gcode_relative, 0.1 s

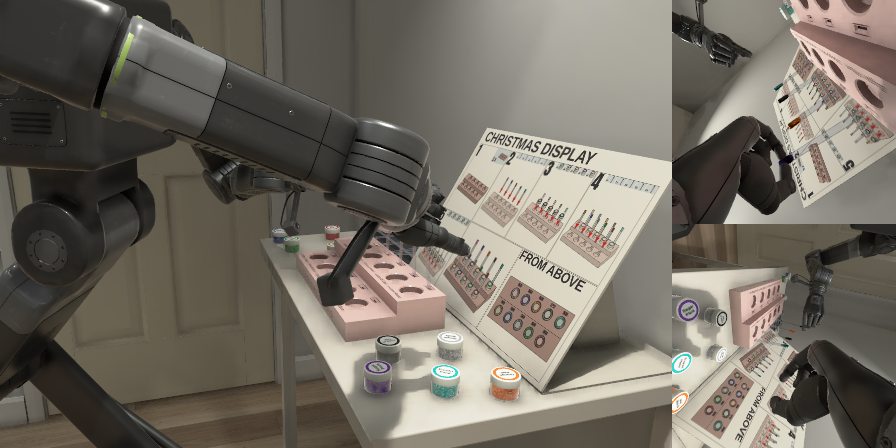R 533 -217 178, 71 50 -50, -58 82 0, 12, tips 15 28 124, 15 66 126, 6 44 74, -10 41 65, -22 39 59. L 463 117 181, 93 36 1, -36 93 -5, 0, tips 18 -36 106, 18 -56 108, 7 -45 63, -10 -43 56, -22 -41 51. Base. Camera 488 -840 367, -13 96 -26, 99 13 0

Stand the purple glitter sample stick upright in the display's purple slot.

T1 G91 G1 X0.0 Y0.0 Z0.0 A0.0 B0.0 C0.0 S11.5
T2 G91 G1 X-0.1 Y1.5 Z-2.3
